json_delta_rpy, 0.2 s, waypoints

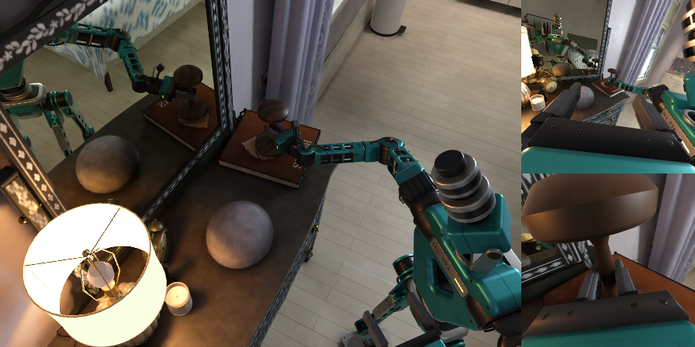R 316 -749 130, 29 -94 -18, -95 -30 0, 27. L 336 85 442, 7 -99 -7, -100 -7 2, 94. Camera 691 308 1326, -18 -57 -80, -96 30 1

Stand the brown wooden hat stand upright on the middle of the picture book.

{"right": {"position": {"x": -0.8, "y": 0.6, "z": -6.0}, "grip": 0.01}, "left": {"position": {"x": -0.3, "y": 0.6, "z": 0.1}, "rotation": {"roll": -0.1, "pitch": 0.0, "yaw": 0.0}}}
